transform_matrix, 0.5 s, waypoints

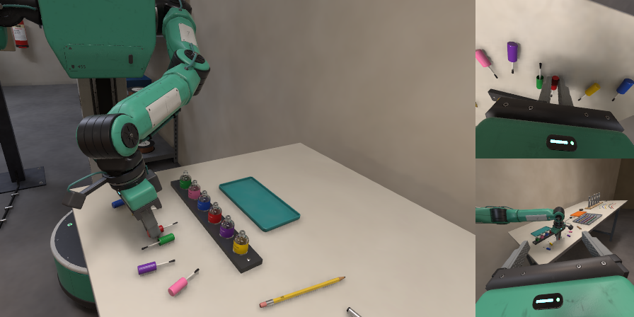R 492 -359 268, 60 80 -7, 80 -60 1, 110. L 734 -21 20, 3 28 -96, -99 -14 -8, 14. Camera 1200 -126 411, -76 47 -44, 49 87 9
right matrix: 0.033 0.803 0.595 0.492 0.066 -0.596 0.800 -0.359 0.997 0.013 -0.073 0.268; gripper: 0.110
left matrix: 0.156 -0.987 0.034 0.734 -0.949 -0.141 0.281 -0.021 -0.272 -0.077 -0.959 0.020; gripper: 0.014

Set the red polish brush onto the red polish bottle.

right matrix: 0.032 0.803 0.595 0.492 0.067 -0.596 0.800 -0.359 0.997 0.014 -0.073 0.267
left matrix: 0.162 -0.986 0.040 0.734 -0.957 -0.147 0.248 -0.020 -0.239 -0.079 -0.968 0.036; gripper: 0.000
